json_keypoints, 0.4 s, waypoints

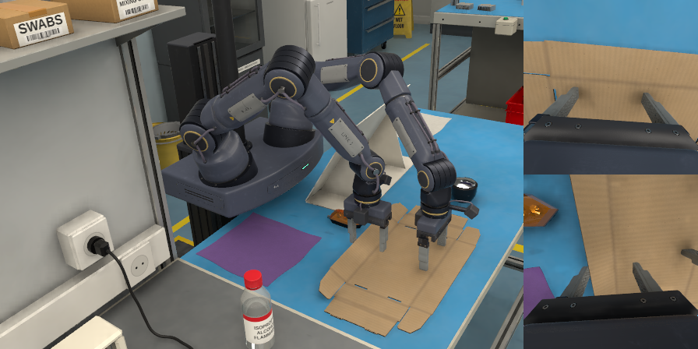R 454 -63 41, 2 -1 -100, 100 4 2, 74. L 598 13 15, 2 0 -100, 4 -100 0, 109. Base. Camera 1032 -1103 880, -59 66 -47, 77 63 -8
{"right": {"points": [451.3, -62.2, 160.7, 407.2, -65.1, 39.5, 501.3, -61.0, 41.9]}, "left": {"points": [595.6, 12.8, 134.8, 600.9, -51.2, 14.6, 595.8, 77.6, 15.0]}, "base": [0.0, 0.0, 0.000]}

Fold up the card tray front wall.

{"right": {"points": [459.9, -63.4, 164.5, 422.2, -64.7, 42.0, 512.0, -61.2, 47.4]}, "left": {"points": [588.8, 8.3, 114.7, 590.5, -52.1, -7.7, 586.2, 77.7, -2.8]}}
